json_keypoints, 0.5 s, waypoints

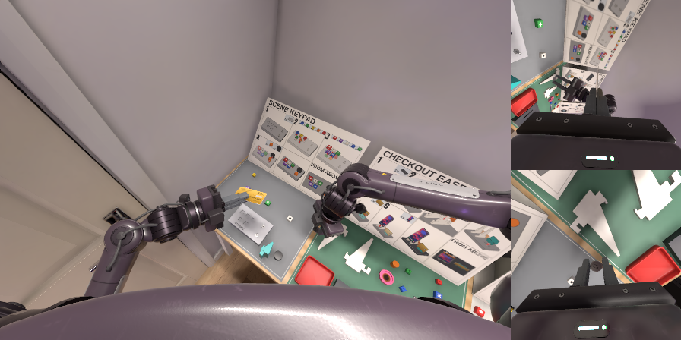R 367 -226 65, 0 0 -100, -98 -19 0, 23. L 387 32 256, 46 -86 -22, 42 0 91, 0. Base. Head 0 54. Camera 127 -1 753, 58 0 -81, 0 -100 0
{"right": {"points": [367.0, -225.4, 185.0, 388.0, -221.6, 65.0, 346.1, -229.7, 65.0]}, "left": {"points": [332.2, 135.5, 282.4, 391.3, 31.9, 265.5, 382.9, 32.0, 247.3]}, "base": [0.0, 0.0, 0.000], "head": [0.002, 0.948]}

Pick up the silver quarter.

{"right": {"points": [327.6, -249.9, 158.8, 336.0, -243.7, 38.8, 320.4, -256.5, 38.7]}, "left": {"points": [332.2, 135.2, 282.5, 391.4, 31.7, 265.7, 382.8, 31.8, 247.1]}}
